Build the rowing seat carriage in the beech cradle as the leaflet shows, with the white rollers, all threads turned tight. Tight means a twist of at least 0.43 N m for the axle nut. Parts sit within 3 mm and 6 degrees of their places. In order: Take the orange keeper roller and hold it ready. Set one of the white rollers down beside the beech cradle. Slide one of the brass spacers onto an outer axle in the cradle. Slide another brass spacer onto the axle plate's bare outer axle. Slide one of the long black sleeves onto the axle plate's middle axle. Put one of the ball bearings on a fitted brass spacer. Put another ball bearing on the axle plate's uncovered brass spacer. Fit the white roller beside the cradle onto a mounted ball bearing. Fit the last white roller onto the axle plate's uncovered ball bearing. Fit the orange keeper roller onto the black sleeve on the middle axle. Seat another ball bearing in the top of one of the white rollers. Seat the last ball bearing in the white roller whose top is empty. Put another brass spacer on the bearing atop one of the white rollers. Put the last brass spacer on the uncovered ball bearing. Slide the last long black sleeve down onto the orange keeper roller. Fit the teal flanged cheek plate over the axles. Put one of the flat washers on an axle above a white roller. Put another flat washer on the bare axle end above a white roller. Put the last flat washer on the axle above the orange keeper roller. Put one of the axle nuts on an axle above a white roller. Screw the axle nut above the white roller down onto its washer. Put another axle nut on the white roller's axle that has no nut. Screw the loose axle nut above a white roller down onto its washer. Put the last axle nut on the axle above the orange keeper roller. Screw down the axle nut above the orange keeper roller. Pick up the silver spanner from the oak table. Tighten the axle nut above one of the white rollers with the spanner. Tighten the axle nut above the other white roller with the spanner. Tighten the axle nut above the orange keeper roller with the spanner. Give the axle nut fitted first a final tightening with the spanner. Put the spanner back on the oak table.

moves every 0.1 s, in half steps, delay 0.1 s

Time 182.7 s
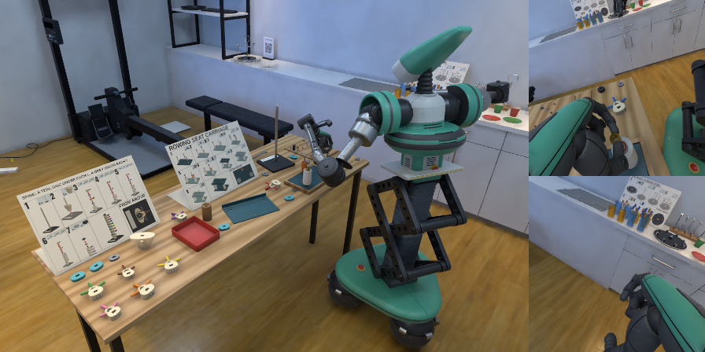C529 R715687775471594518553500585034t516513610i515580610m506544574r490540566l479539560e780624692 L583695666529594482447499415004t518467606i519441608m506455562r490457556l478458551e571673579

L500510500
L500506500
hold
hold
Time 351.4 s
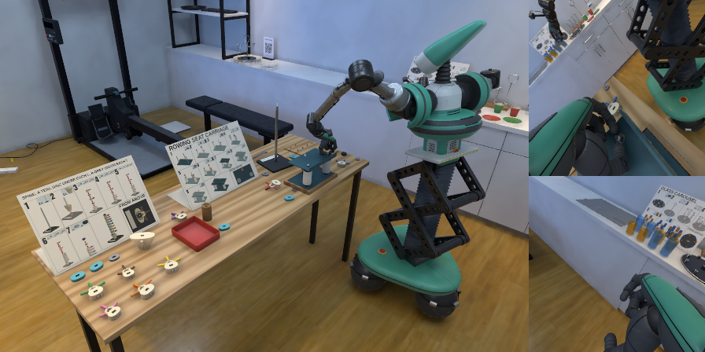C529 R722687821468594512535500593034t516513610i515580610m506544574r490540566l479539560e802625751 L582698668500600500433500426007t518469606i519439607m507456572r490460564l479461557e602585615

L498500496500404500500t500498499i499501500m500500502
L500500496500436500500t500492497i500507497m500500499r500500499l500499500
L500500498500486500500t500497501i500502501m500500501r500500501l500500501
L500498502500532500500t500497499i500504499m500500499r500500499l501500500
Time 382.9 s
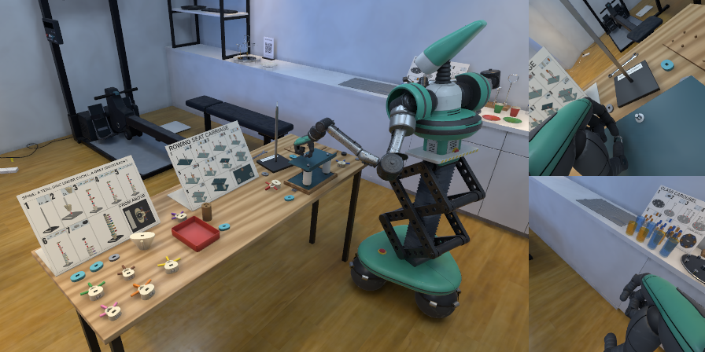C529 R722687821468594512536500593034t516513610i515580610m506544574r490540566l479539560e802625751 L551695654500600500578499438002t518467607i519443607m506456567r490459559l478459553e633674591

L500514500
L500512500i500502499
L500508500500500502500t500499500i500501500
Lt500501500i500499500
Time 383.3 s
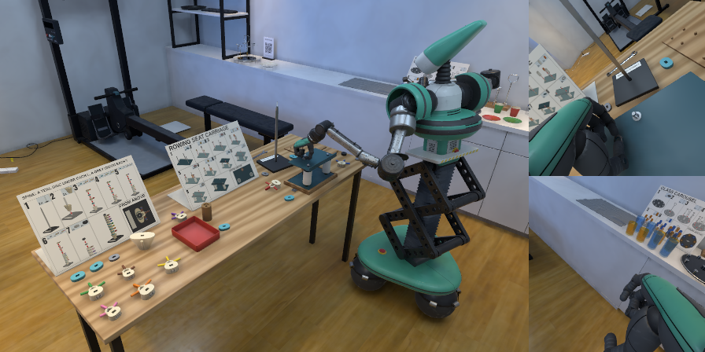C529 R722687821468594512535500593034t516513610i515580610m506544574r490540566l479539560e802625751 L551697654500600500578499438002t518466607i518443608m506456567r490459559l478459553e634674591

Lt500502500
Lt500503501i500498500
Lt500507501i499492500m500500502r500500502l500501502
Lt499504500m500500505r500501505l501502503
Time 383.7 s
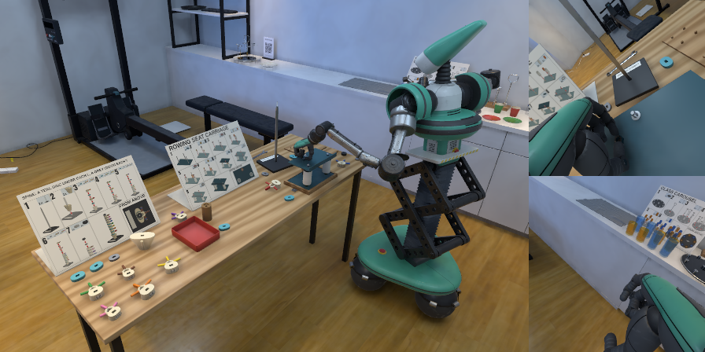C529 R722687821468594512536500593034t516513610i515580610m506544574r490540566l479539560e802625751 L551698654500600500578500438005t518469607i518441608m506456567r490459559l478459553e634675591

Lm500500506l500501502
Lm500500505r500501504l500500502
Lm500500503r500500502l500500502
Lr500500502
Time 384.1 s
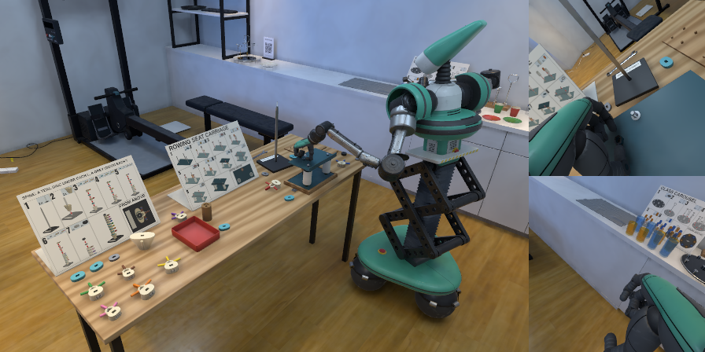C529 R722687821468594512535500593034t516513610i515580610m506544574r490540566l479539560e802625751 L551698654500600500578500438012t517472607i517434608m506457573r490460564l478460557e634675591

L502498500l501500502
L502492500r500500501
L502484498t500499500l501500502
L508476500i500501500
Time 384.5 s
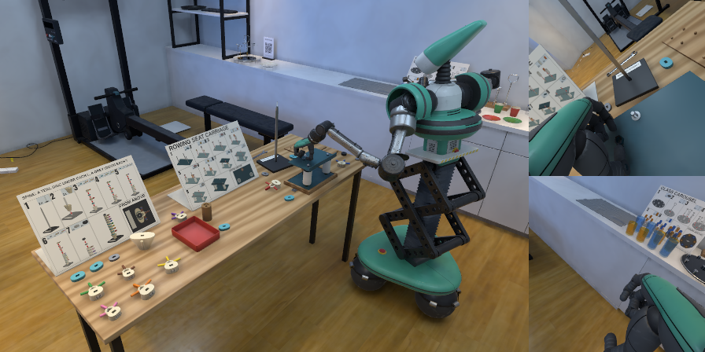C529 R722687821468594512536500593034t516513610i515580610m506544574r490540566l479539560e802625751 L551696654500600500578500438012t517472607i517434608m506457574r490460566l479460559e634674591

L516474499
L520488501502500500500
L520502501
L512506500
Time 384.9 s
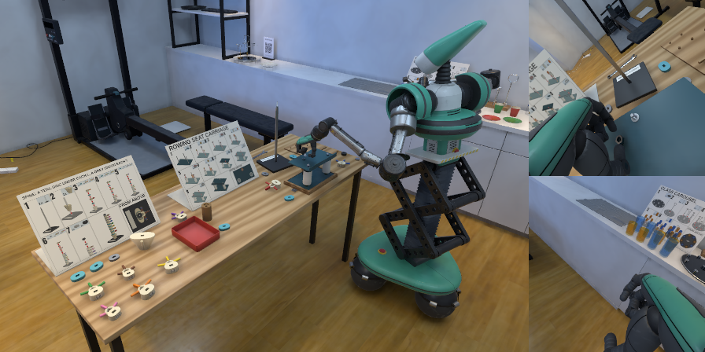C529 R722687821468594512536500593034t516513610i515580610m506544574r490540566l479539560e802625751 L555694654499600501578501438011t517471607i518435608m506457574r490460566l479460560e636675591

hold
L500500500
hold
L498500500
L492504500500502498500
L484510499500504498500
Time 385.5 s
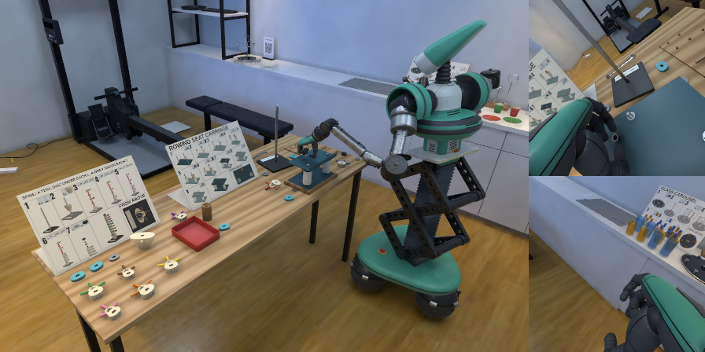C529 R722687821468594512535500593034t516513610i515580610m506544574r490540566l479539560e802625751 L555694654500600501578501438010t517471607i518435608m506457574r490460566l479460560e636675591

L480512499498508500500
L482512499498508500500
L488514500
L496516500
